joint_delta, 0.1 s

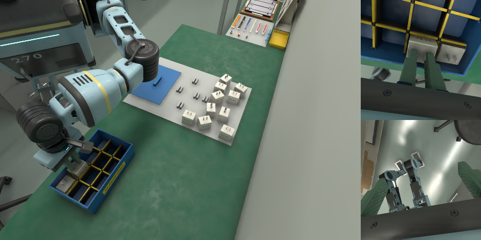R joints 152 75 -76 141 -51 109 -91, 280 -299 258, 0 0 -100, -26 -97 0, 110. L joints 121 11 -86 81 -93 93 109, 548 9 84, 1 0 -100, 63 -77 1, 13. Torso joints 310. Base. Camera 908 152 682, -51 29 -81, 43 90 5

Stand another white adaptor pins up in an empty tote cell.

L488501493501489488500487 B500500500
